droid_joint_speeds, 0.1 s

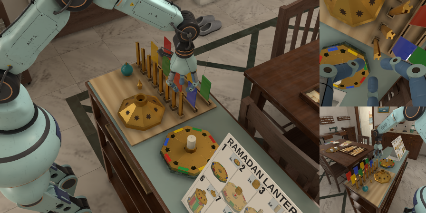R joints 18 35 85 2 56 -18, 533 -177 185, -1 0 -100, 100 -2 -1, 30, tips 0 -23 147, 20 11 146, -19 12 147. Torso joints 310. Base. Camera 29 -915 1052, 33 59 -74, 87 -50 -1

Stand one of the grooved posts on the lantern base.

[-0.02, 0.05, 0.06, 0.00, -0.11, 0.02, 0.78, 0.000, 0.000, 0.000, 0.000, 0.000, 0.000, 0.000, 0.000, 0.000, 0.000, 0.000, 0.000, 0.00]
